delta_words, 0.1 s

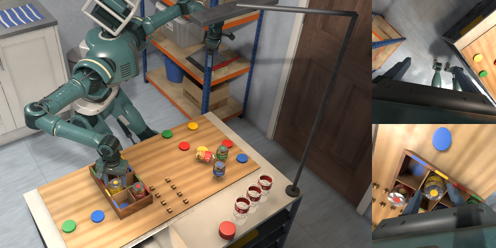R -240 1186 964, 1 100 -1, -99 1 17, 62. L 175 1039 1671, 0 100 0, -32 0 -95, 110. Base. Camera 1292, 2 67 75, 100 -4 0

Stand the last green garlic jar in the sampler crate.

R left 1 up 27 tipaway 0 L right 0 B500500500
